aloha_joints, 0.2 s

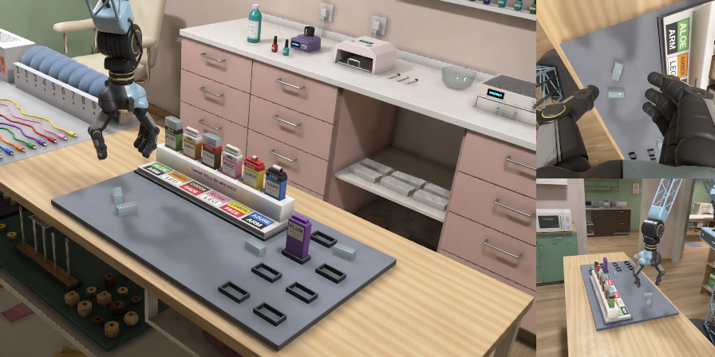R joints -27 41 11 112 -17 27 47, 558 357 1004, 2 0 -100, 100 7 2, 80, tips 0 -58 176, 30 44 178, 0 45 178, -30 45 178. Torso joints 678. Camera 172 -1129 1692, 43 79 -44, 89 -44 8
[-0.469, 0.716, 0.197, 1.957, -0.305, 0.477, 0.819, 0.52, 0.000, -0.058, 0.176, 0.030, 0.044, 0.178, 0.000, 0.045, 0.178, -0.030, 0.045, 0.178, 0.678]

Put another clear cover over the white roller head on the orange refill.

[-0.545, 0.747, 0.122, 1.980, -0.265, 0.407, 0.969, 0.44, 0.000, -0.048, 0.176, 0.030, 0.040, 0.178, 0.000, 0.040, 0.178, -0.030, 0.040, 0.178, 0.678]
